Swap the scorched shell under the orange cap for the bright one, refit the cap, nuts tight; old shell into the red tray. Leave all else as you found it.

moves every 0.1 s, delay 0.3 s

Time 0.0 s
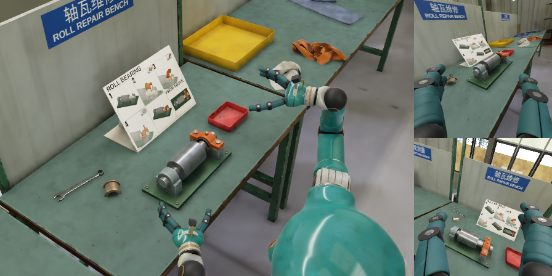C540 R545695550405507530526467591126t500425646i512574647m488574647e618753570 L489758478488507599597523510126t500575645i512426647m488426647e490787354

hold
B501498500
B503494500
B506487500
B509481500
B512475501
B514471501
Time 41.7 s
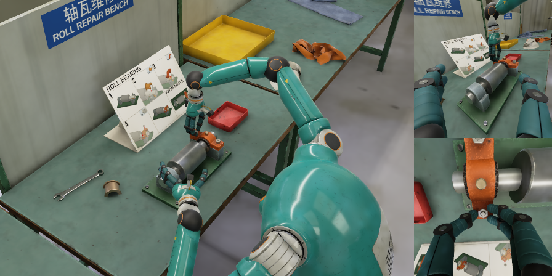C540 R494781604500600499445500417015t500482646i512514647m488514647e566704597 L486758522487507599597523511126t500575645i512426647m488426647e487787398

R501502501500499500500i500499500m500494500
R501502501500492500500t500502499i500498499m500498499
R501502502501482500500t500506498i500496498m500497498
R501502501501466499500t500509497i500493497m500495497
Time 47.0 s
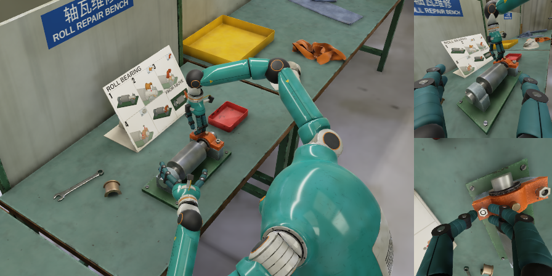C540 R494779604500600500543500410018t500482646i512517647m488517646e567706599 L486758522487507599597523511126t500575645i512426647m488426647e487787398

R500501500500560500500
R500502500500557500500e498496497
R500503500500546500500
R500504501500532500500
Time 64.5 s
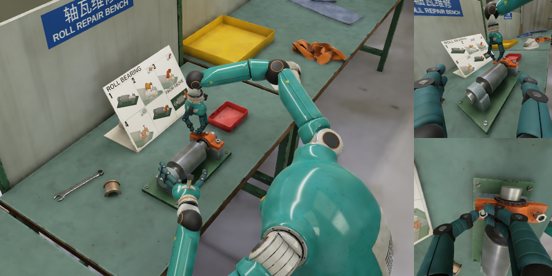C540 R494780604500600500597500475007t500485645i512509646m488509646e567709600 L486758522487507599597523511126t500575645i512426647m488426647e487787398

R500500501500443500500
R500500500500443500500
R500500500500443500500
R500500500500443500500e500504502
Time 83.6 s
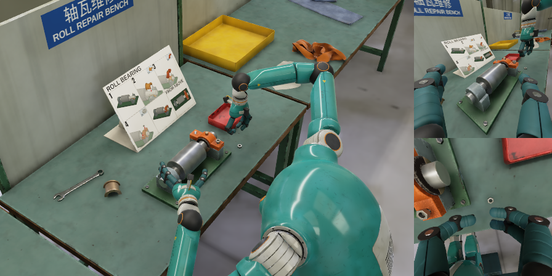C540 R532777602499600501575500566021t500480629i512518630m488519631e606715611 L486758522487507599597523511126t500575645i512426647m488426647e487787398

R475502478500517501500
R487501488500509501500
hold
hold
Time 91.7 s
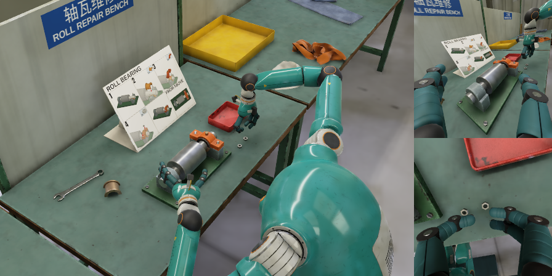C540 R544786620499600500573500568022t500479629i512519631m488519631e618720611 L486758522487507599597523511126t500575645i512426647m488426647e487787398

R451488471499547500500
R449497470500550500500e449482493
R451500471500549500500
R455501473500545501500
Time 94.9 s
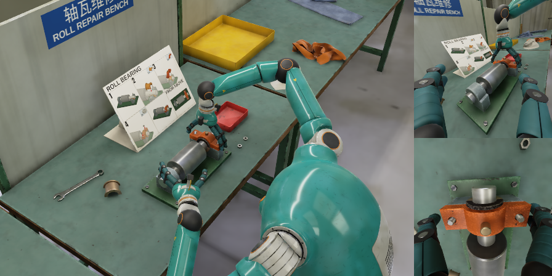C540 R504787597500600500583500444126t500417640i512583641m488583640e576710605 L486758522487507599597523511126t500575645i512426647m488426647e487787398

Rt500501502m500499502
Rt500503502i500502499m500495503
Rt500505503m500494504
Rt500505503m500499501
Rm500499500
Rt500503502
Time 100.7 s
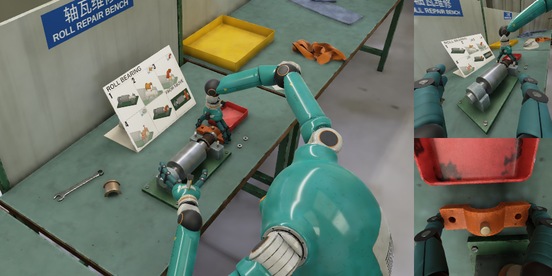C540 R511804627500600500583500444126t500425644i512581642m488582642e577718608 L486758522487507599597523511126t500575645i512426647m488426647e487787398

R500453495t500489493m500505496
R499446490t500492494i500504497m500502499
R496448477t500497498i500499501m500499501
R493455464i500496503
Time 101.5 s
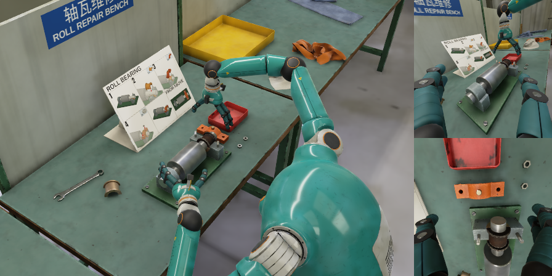C540 R509774615500600500583501444126t500413638i512587638m488586639e582707605 L486758522487507599597523511126t500575645i512426647m488426647e487787398

R496500482
hold
hold
hold
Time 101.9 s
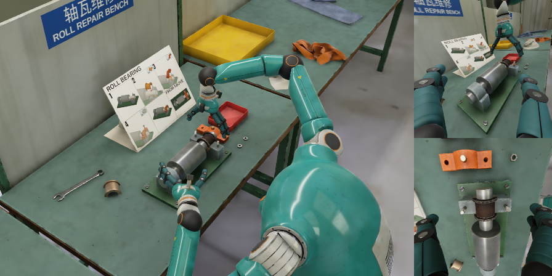C540 R505773597500600501583500444126t500413638i512586639m488586639e578705603 L486758522487507599597523511126t500575645i512426647m488426647e487787398

hold
R500501500t500504503i500496503m500496503
Rt500512507i500488507m500488507
R500502500t500512507i500487507m500488507
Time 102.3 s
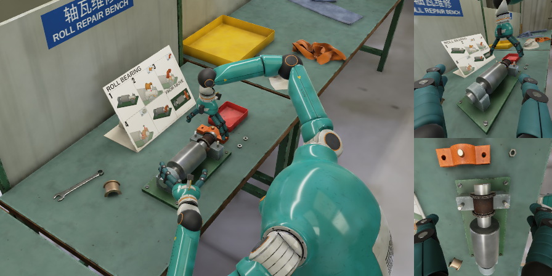C540 R505773596500600500583500444126t500413638i512586639m488586639e578705603 L486758522487507599597523511126t500575645i512426647m488426647e487787398

R500502500t500511505i500487505m500488505
R500502500t500508502i500489502m500489502
R500502500t500506501i500487501m500488501
R500502500t500504500i500488500m500488500
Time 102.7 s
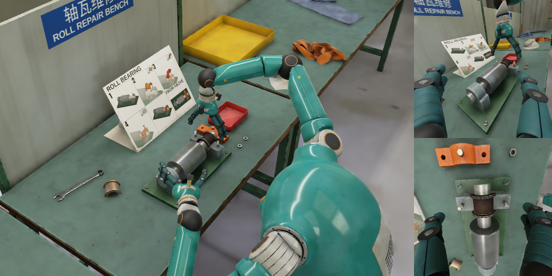C540 R505774596500600500583500444126t500424645i512574646m488574646e578705603 L486758522487507599597523511126t500575645i512426647m488426647e487787398

R500502500t500505500i500489500m500489500
R500502500t500510500i500489500m500489500
R500502500t500510500i500489500m500489500
R500502500t500509500i500489500m500489500
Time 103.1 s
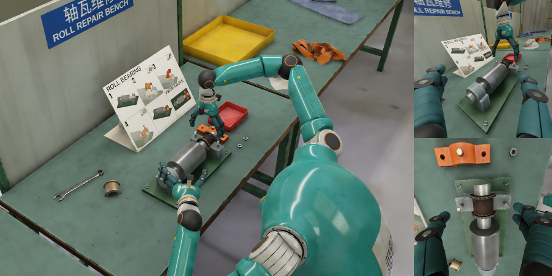C540 R505774596500600500583500444110t500432646i512558647m488559647e578705603 L486758522487507599597523511126t500575645i512426647m488426647e487787398

R500502500t500508500i500489500m500489500
R500502500t500508500i500489500m500489500
R500502500t500509500i500489500m500488500
R500502500t500510500i500495500m500495500
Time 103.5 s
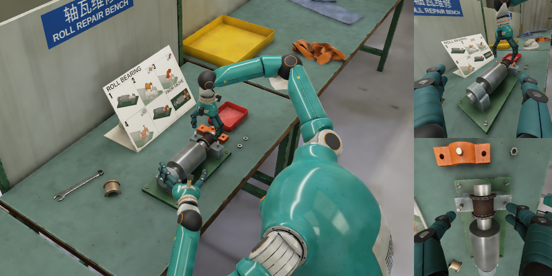C540 R505775596500600500583500444085t500443646i512546647m488546647e578705603 L486758522487507599597523511126t500575645i512426647m488426647e487787398

R501503500t500510500i500495500m500495500
R501511500t500510500m500496500
R501518500500499500500t500509500i500497500
R500519500t500502499i500496499m500497499
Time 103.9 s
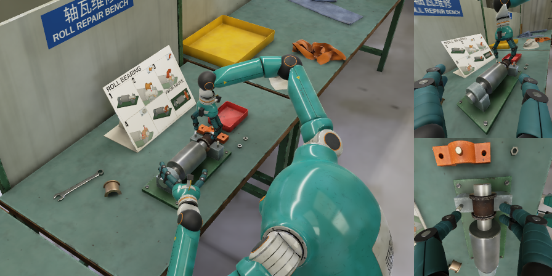C540 R505776596500600500583500444065t500455646i512537647m488537647e578705603 L486758522487507599597523511126t500575645i512426647m488426647e487787398

R500515500t500511498i500489498m500489498
R500513500t500503499i500498499m500498499
R500512500t500512498i500494499m500494499
R500508500t500499501i500505501m500505501
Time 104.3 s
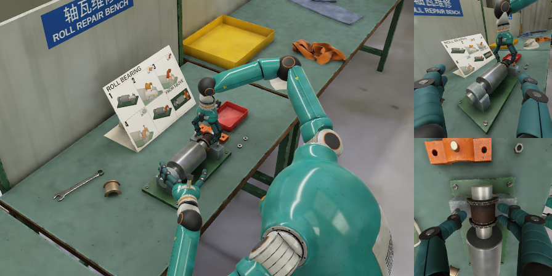C540 R505783596500600500584500445051t500463645i512531646m488531646e577707604 L486758522487507599597523511126t500575645i512426647m488426647e487787398

Rt500498501i500505501m500505501
Rt500497501i500506501m500506501
Rm500506502
R500504500t500499500i500499501m500499501
Ri500497501m500497501
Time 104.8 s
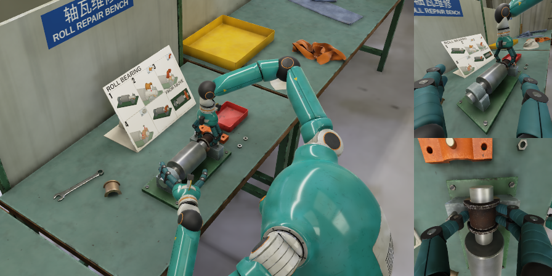C540 R505786596500600500583500445047t500467645i512531646m488531646e577707604 L486758522487507599597523511126t500575645i512426647m488426647e487787398

R500504500500499500500i500496501m500496501
Ri500496500m500496500
Ri500495500m500501500
Rm500501500
hold
Rt500506499m500496499
Rt500519495i500486497m500486497
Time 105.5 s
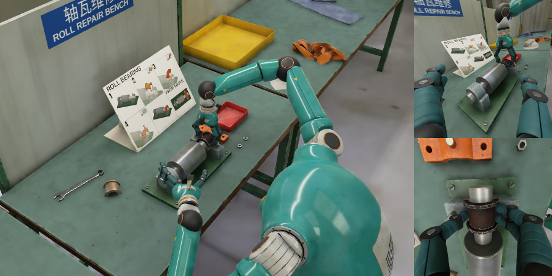C540 R505786596501600500584499446046t500466645i512530646m488529646e576707604 L486758522487507599597523511126t500575645i512426647m488426647e487787398

Rt500531489i500477493m500477493
R499504501t500532488i500474492m500475492
R499504501500501500500t500532488i500473492m500474492
R499503501
R500496501
R500487502t500531488
R501472505500504501500e509498502
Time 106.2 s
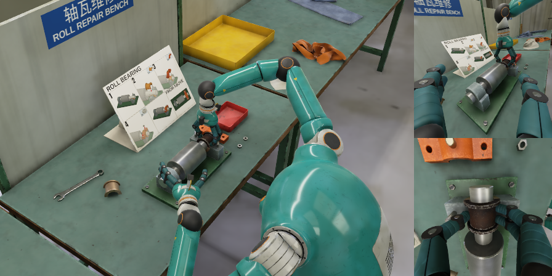C540 R505786596501600500584499445042t500469644i512528646m488528646e576707603 L486758522487507599597523511126t500575645i512426647m488426647e487787398

R505465512500510501500
R514475531500524500500
R521490550500538500500
R525500560500545500500
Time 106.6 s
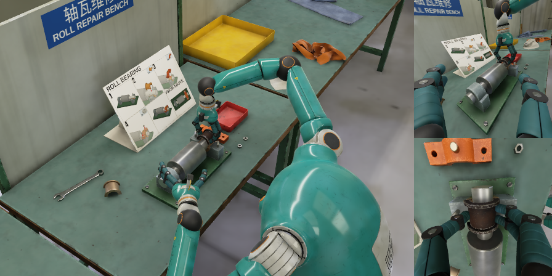C540 R506778598500600500581500441042t500469644i512528646m488528646e580707604 L486758522487507599597523511126t500575645i512426647m488426647e487787398

R526502561500545500500
R525501560501545500500
R525501559501545500500
R524501558500544500500e502508504
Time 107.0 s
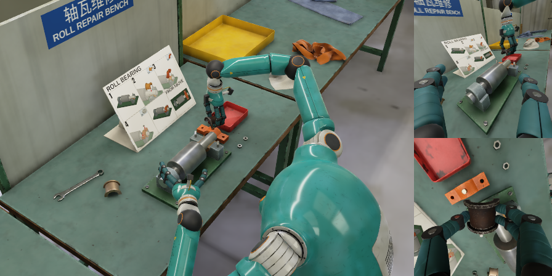C540 R515774619500600499538499407042t500469644i512528646m488528646e589708607 L486758522487507599597523511126t500575645i512426647m488426647e487787398

R523502555500542500500
R518502543501534499500
R512500530501523499500
R506499515501512500500
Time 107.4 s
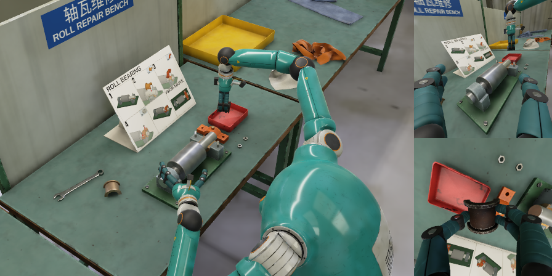C540 R525775645499600499472499404042t500469644i512528646m488528646e590711609 L486758522487507599597523511126t500575645i512426647m488426647e487787398

R502499505
hold
hold
hold
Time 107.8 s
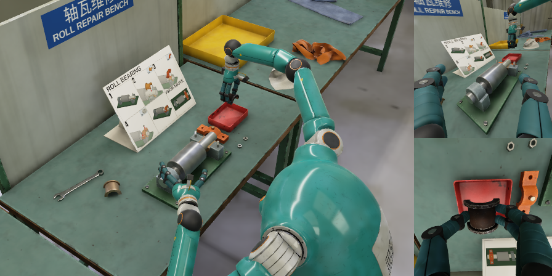C540 R530775656500600500444500417042t500469644i512528646m488528646e588712609 L486758522487507599597523511126t500575645i512426647m488426647e487787398

hold
R499515499
R498531499
R498540499
R498541499
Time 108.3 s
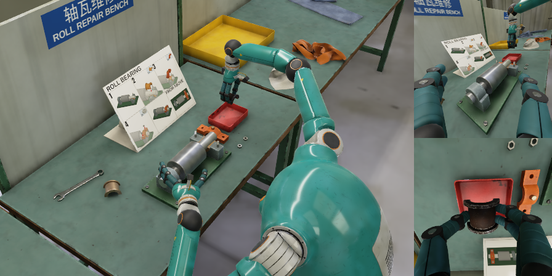C540 R530776656500600500445500417042t500469644i512528646m488528646e588713609 L486758522487507599597523511126t500575645i512426647m488426647e487787398

R500539499
R500534499
R500524499
R500515500
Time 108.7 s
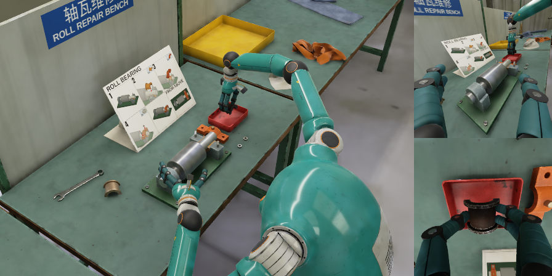C540 R529794656500600500445500417042t500469644i512528646m488528646e584717609 L486758522487507599597523511126t500575645i512426647m488426647e487787398

R500506500
hold
hold
hold
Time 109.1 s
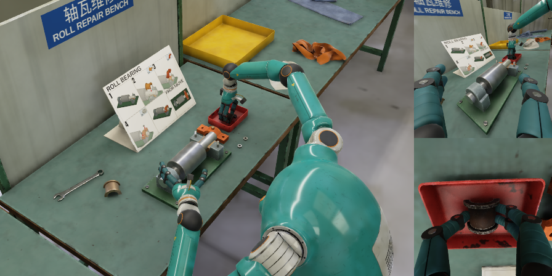C540 R529802655500600500445500417042t500469644i512528646m488528646e583719610 L486758522487507599597523511126t500575645i512426647m488426647e487787398

R500504500t500524493i500480494m500480494
R500504500500499499500t500508499i500493499m500493499
Rt500499500i500501500m500501500
R500501500t500498500i500502500m500502500
R501488501t500498499i500504500m500504500
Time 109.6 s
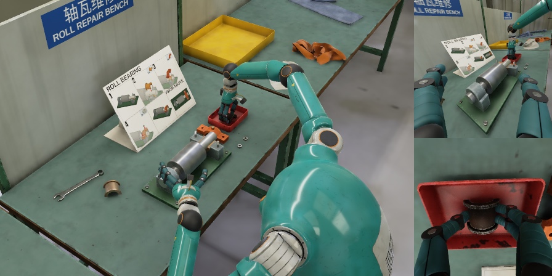C540 R529802655500600499445499416042t500468645i512528646m488528646e582719609 L486758522487507599597523511126t500575645i512426647m488426647e487787398

R500472499501498500500
R497464490501483502500i500504500m500504500
R493466480501465503500t500500501
R490477474502454503500
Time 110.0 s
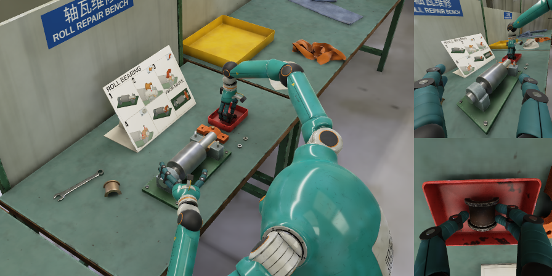C540 R529797655500600500446500416048t500465644i512531646m488531646e584717609 L486758522487507599597523511126t500575645i512426647m488426647e487787398

R489487471504449503500t500500501
R489491470505447503500
R489491470505447503500
R488491471506447502500
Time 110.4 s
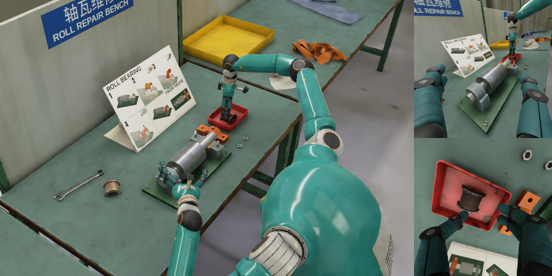C540 R525786645495600502506502400051t500465645i512534646m488533646e593713610 L486758522487507599597523511126t500575645i512426647m488426647e487787398

R488491471507447502500e509502501
R489491470508447502500e509503501
R490491470509447502500e507502501
R488490470510447501500
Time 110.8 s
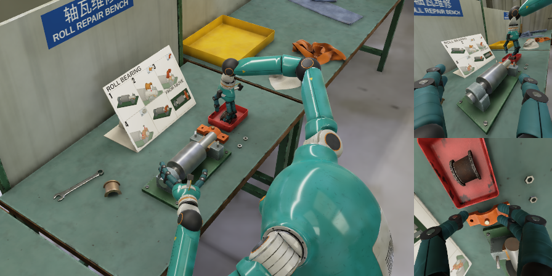C540 R520782632488599504575512435051t500465645i512534646m488533646e598712610 L486758522487507599597523511126t500575645i512426647m488426647e487787398

R488491471510448501500
R488492470511448501500
R489492470512448501500
R489491470514448500500
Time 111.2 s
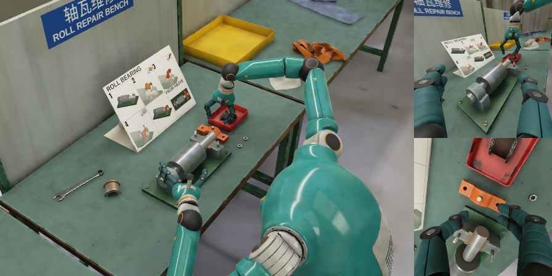C540 R515778619481598507598518510051t500465645i512534646m488533646e600712610 L486758522487507599597523511126t500575645i512426647m488426647e487787398

R489491471514449500500
R488491470515449499500
R488491470516449499500e492496498
R488491470517449499500e491497498
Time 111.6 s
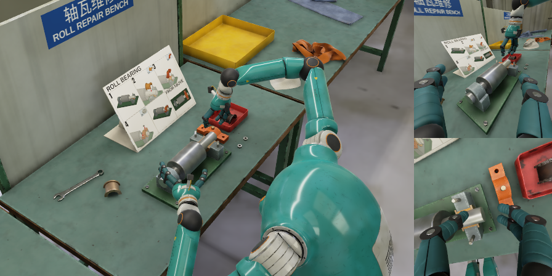C540 R510774606474596509562509578051t500465645i512534646m488533646e599710609 L486758522487507599597523511126t500575645i512426647m488426647e487787398

R489492471518449499500
R489491470519449498500
R489491470519451498500
R488491470520451498500
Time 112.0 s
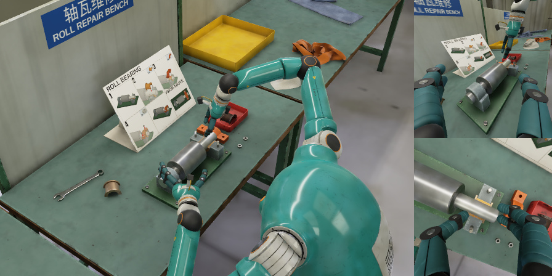C540 R505771593467594511490485598051t500465645i512534646m488533646e595708608 L486758522487507599597523511126t500575645i512426647m488426647e487787398

R488491471521451498500e485492494
R489491471522452497500e484493494
R490492472522454497500
R491493475519460497500
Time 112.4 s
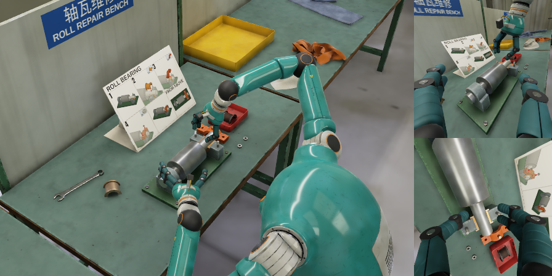C540 R499766581461591513428461558051t500465645i512534646m488533646e589704605 L486758522487507599597523511126t500575645i512426647m488426647e487787398

R492494481515470498500
R496497490508483499500
R499499497
R500500500
